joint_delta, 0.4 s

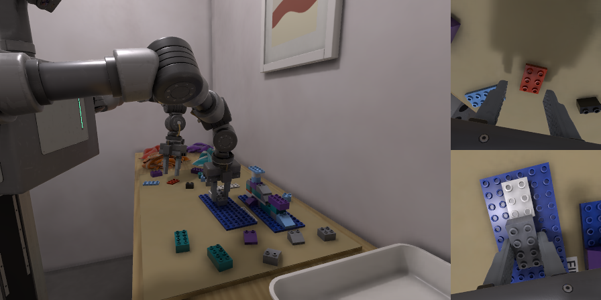R joints 100 -14 -122 69 -48 26 -108, 523 112 45, -7 20 -98, 95 33 0, 32. L joints 109 68 -122 134 -68 5 32, 330 364 57, -10 -18 -98, 86 -51 0, 50. Torso joints 658. Base. Camera 486 -653 361, 7 98 -20, 100 -7 -1

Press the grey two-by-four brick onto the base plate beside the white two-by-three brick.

R475488482475506500490469 L500498500493500505495500 T498 B500500500
